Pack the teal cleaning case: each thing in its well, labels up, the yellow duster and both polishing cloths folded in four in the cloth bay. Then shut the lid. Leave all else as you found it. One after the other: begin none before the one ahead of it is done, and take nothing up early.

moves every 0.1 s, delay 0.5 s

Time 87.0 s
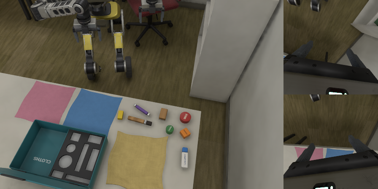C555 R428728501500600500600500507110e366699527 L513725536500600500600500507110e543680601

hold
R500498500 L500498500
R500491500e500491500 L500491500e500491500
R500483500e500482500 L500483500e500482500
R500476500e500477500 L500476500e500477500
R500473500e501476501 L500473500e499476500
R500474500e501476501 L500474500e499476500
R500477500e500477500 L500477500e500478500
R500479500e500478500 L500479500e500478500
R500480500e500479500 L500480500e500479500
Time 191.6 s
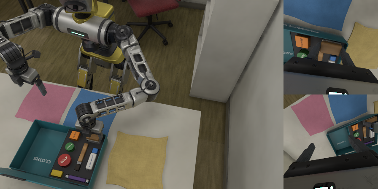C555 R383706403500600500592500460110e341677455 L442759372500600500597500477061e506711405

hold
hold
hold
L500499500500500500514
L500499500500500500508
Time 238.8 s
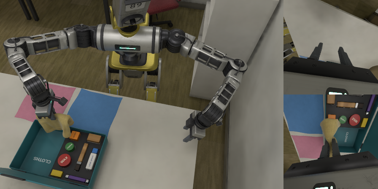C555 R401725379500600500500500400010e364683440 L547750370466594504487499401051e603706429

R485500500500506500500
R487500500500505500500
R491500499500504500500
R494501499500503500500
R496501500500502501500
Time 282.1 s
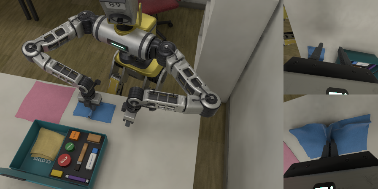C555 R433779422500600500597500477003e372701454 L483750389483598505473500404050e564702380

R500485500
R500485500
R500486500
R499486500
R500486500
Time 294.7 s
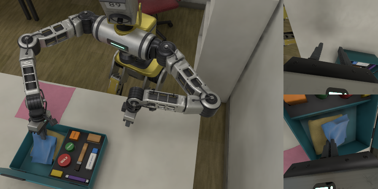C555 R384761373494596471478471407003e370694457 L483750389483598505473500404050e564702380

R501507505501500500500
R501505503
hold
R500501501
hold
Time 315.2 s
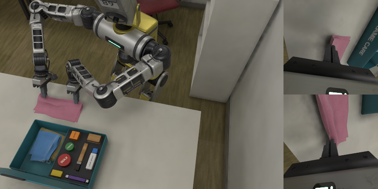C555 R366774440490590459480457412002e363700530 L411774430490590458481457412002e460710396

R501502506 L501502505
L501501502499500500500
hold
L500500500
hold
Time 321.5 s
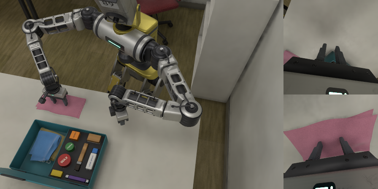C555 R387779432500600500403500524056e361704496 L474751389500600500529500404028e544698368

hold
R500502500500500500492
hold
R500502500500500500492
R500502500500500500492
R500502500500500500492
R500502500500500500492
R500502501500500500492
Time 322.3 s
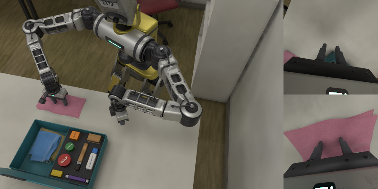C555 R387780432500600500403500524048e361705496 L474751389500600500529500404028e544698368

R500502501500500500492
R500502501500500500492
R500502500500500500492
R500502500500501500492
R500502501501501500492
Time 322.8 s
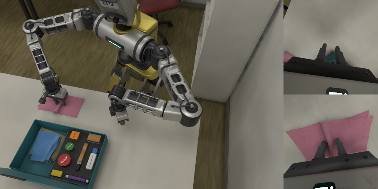C555 R387780432500600500403500524029e361705496 L474751389500600500529500404028e544698368

R500502501501500500494
hold
R500502501500500500496
hold
R500502501500500500497
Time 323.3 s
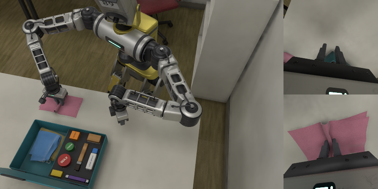C555 R387780432500600500403500525011e361705496 L474751389500600500529500404028e544698368

R500502501500500500497
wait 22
R500501501501500499500
R500500501
R500500500501500499495
R500499500
R500499500500500500500
hold
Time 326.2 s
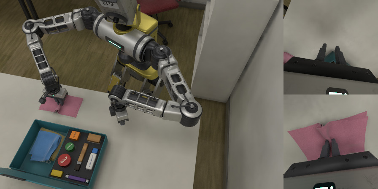C555 R387780432500600500403500525009e361705496 L474751389500600500529500404028e544698368

R500499500
hold
R500498500500500500490
R500497500e500494498
R500496500e500494498
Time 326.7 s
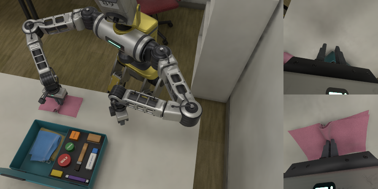C555 R387779432501600501403501525003e361705496 L474751389500600500529500404028e544698368

R500495500
R500494500
R500493500
R500493500
R500493500
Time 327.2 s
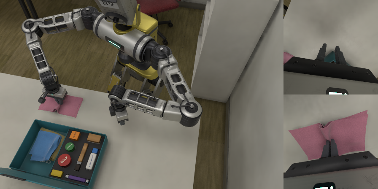C555 R387778432500600501403500525003e361703496 L474750389500600500529500404028e544698368

R500494500
R500495500
R500496500
hold
R500499500
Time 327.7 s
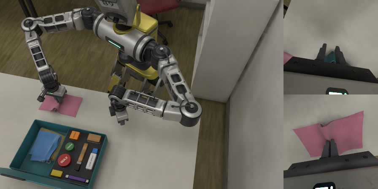C555 R387774432501600500403500525003e360701496 L474751389500600500529500404028e544698368

hold
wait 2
R500497500
R500493500
R500490500
R500489500
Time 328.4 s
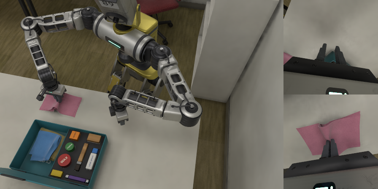C555 R387773432501600501403501525003e360701496 L474751389500600500529500404028e544698368

R500489500
R500488500500500501500
R499487500
R500488500
R500489500
R500490500
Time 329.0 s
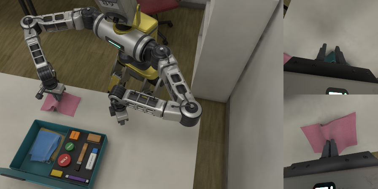C555 R387768432501600500403501525003e360699497 L474751389500600500529500404028e544698368

R500492499
R500494500
hold
hold
hold
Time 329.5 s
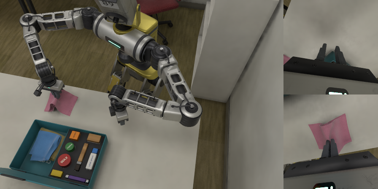C555 R387762432500600500403500525003e360696498 L474751389500600500529500404028e544698368

hold
R500496500
R501492500
R500489500499500500500
R500488500
R500486500
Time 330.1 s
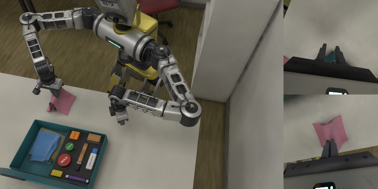C555 R387760432500600500403500525003e360696498 L474751389500600500529500404028e544698368

R500485500
R500485500
R500485500
R500485499500499500500
R500485498
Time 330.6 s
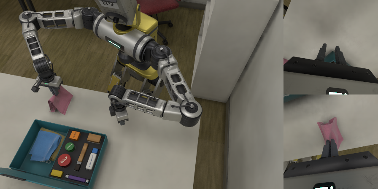C555 R387754432500600500403500525003e360693499 L474751389500600500529500404028e544698368

R500485497500498500500
R500485496500497500500
R500484495499495500500
R500483494499494500500
R500482491499493500500e503489492
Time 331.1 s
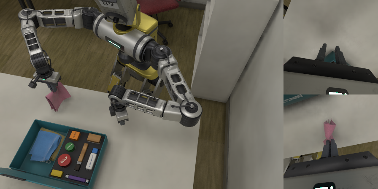C555 R387746432500600499403500524003e360690499 L474751389500600500529500404028e544698368

R500482488499491501500
R500481487499489501500
R499481487498489501500
R499482485498488501500
R499483484498487501500
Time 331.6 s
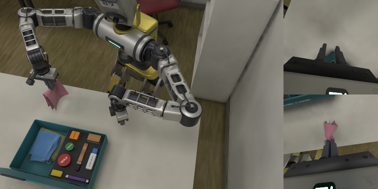C555 R387738428500600498401500515003e361686497 L474751389500600500529500404028e544698368

R500484483498487501500
R500487483498487502500
R500490482498486502500
R499492482498486502500
R498494482498486502500
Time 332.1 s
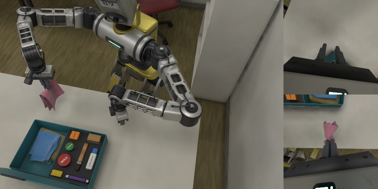C555 R387728421499600495400498494003e363682491 L474751389500600500529500404028e544698368

R499496481497486502500
R499497481497487502500
R499497481497487502500
R500497481498486503500
R500497481498486503500
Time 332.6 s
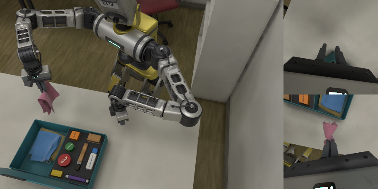C555 R387723412497600492404495472003e365680485 L474751389500600500529500404028e544698368

R499497481497486503500
R499498481497486502500
R499499481497487503500
R499499480497487503500
R498499480498487504500
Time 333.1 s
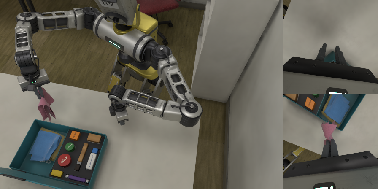C555 R386721401496599486416489447003e368680477 L474751389500600500529500404028e544698368

R498500480498487504500
R498501480497487504500
R498501480497487504500
R497500480497487504500
R498501479497487504500
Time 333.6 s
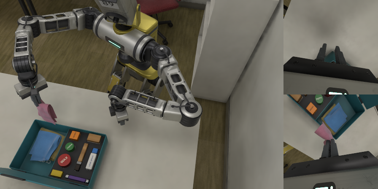C555 R386720392495598481430483430003e371680472 L474751389500600500529500404028e544698368

R498501480497487504500
R498501481497487504500
R498500483497489504500
R499500484498491504500
R500500487498492503500
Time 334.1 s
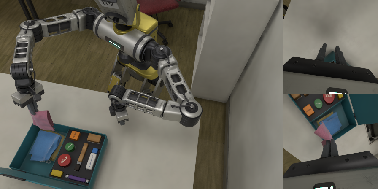C555 R385720380493597475453475416003e376681464 L474751389500600500529500404028e544698368

R499501489498493502500
R498501492499495501500
R499500494499496501500
hold
hold
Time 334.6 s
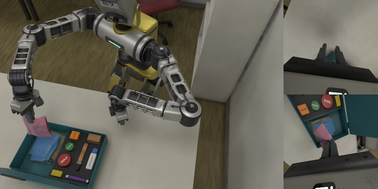C555 R384721371492595470472469409003e380682459 L474751389500600500529500404028e544698368

R500500500
hold
hold
hold
hold
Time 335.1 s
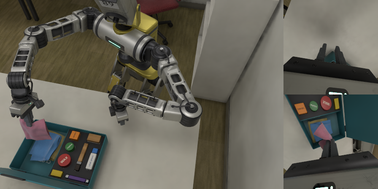C555 R384721369493594467478467408003e382683457 L474751389500600500529500404028e544698368

hold
hold
hold
hold
hold
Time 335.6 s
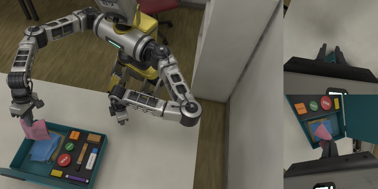C555 R384721369493594467478467408003e382683457 L474751389500600500529500404028e544698368

hold
hold
R499500501 B500500501
L501500500 B500500503
R498500501 L502500500 B500500504
R498500502 L502500500500499500500 B500500505
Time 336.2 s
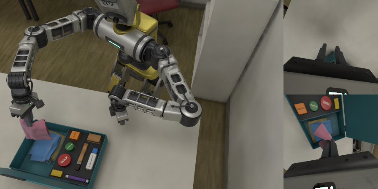C555 R384721369493594467477467408003e382683457 L474751389500600500529500404028e544698368

R497500503500501500500 L502500500 B500500507
R496500504 L502500500 B500500509
R495500505501501500500 L503500499 B500500510
R493500506501502500500 L503500499500499500500 B500500511
R492500507500502500500 L502500500 B500500512
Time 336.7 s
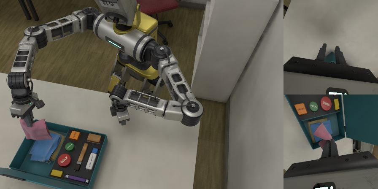C555 R384721368493594467478467408003e381683457 L476751389500600500531500405028e545698368

R491500507500502501500 L502500500 B500500514
R490500508500502500500 L502500500 B500500515
R490500509500503500500 L502500500500499500500 B500500516
R489500511500503500500 L502500500 B500500517
R487500511500503500500 L502500500 B500500519
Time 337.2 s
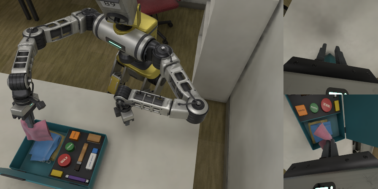C555 R385721367494594468479467408003e380683455 L481751388500600500536500407028e551698371

R486500512500503500500 L502500500 B500500520
R486500513500503500500 L502500500500499500500 B500500520
R485500514500504500500 B500500521
R483500514500504500500 L501500500 B500500522
R483500514500504500500 L501500500 B500500523
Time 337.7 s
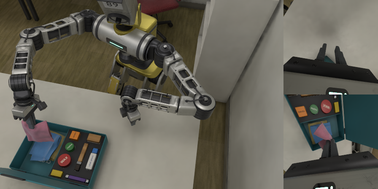C555 R386721366494594468480467408003e378683454 L487751388500600500542500409028e557698375

R483500515500504500500 L501500500 B500500523
R482500516500504500500 L501500500 B500500524
R481500516500505500500 B500500524
R481500516501505500500 L501500501 B500500525
R480500517501505500500 L501500501500499500500 B500500525
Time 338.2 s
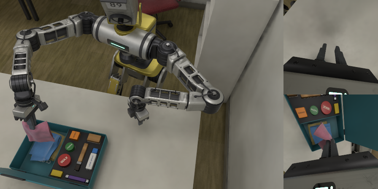C555 R387721365494594467481467408003e374683452 L495751389500600500549500413028e566698382

R480500517500505500500e488497518 B500500525
R480499517500505500500 B500500525
R480499517500504500500 B500500526
R480500518500504500500 B500500526
R480500518500505500500 B500500525
